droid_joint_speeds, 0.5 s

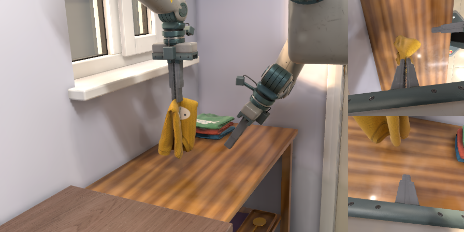R joints 30 26 -96 139 -7 -113 93, 343 -76 855, 56 0 -83, 0 -100 0, 0. L joints 104 13 -118 115 -88 62 -168, 478 6 1014, 0 0 -100, -100 -5 0, 4. Torso joints 828. Base. Camera -99 1024 1285, 48 -83 -27, -87 -49 -5

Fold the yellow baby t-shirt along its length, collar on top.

[0.00, 0.00, 0.00, -0.01, 0.00, 0.01, 0.00, 1.00, 0.01, -0.04, 0.05, -0.06, 0.06, -0.02, 0.19, 0.95, 0.003, 0.000, 0.000, 0.000]
